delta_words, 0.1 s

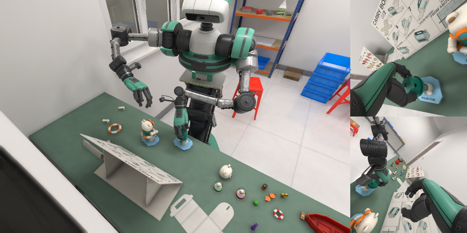R -159 503 627, 12 93 -35, 79 -30 -54, 36, tips 14 21 124, 24 73 125, 7 73 125, -10 41 66, -21 40 59. L 20 694 616, 25 97 -5, 21 0 98, 43, tips 16 -17 124, 24 -75 125, 6 -76 125, -10 -43 56, -22 -42 51. Base. Camera 1619, -2 68 73, 100 2 0

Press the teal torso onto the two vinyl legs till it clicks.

R right 0 open 1t500500500i500501500r500500499l500500499 L right 1 down 5 away 2 tipaway 1 cw 1 close 15t502460486i498522494m499520494r500501500l501500500 B500500500
